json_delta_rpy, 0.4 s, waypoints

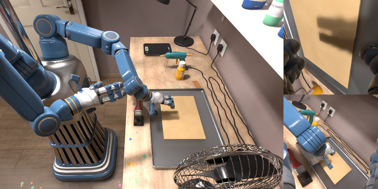R 389 -281 317, 73 68 -7, 65 -64 41, 115, tips 0 -72 116, 15 70 117, -15 70 117. L 619 -171 61, 67 0 -74, -74 -1 -67, 77, tips 0 51 116, 15 -49 118, -15 -49 118. Camera 501 -709 726, 1 69 -72, 100 -2 0

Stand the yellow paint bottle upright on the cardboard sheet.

{"right": {"position": {"x": -0.2, "y": 0.1, "z": 0.2}}, "left": {"position": {"x": 2.5, "y": 19.1, "z": 45.9}, "rotation": {"roll": -5.3, "pitch": -0.8, "yaw": 5.0}, "grip": 0.71, "thumb": {"thumb_x": 0.0, "thumb_y": 2.5, "thumb_z": 0.0}, "index": {"index_x": 0.0, "index_y": -1.5, "index_z": 0.0}, "middle": {"middle_x": 0.0, "middle_y": -2.3, "middle_z": 0.0}}}
